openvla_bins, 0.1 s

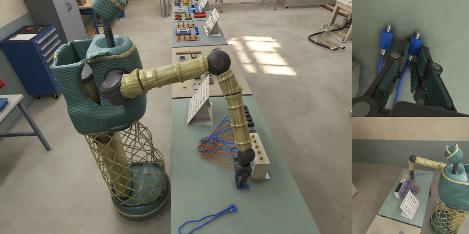R 366 377 1258, 4 80 60, -100 2 3, 16. Base. Camera 1141, -5 -76 -65

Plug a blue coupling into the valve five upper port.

128 129 129 128 128 128 32 128 128 128
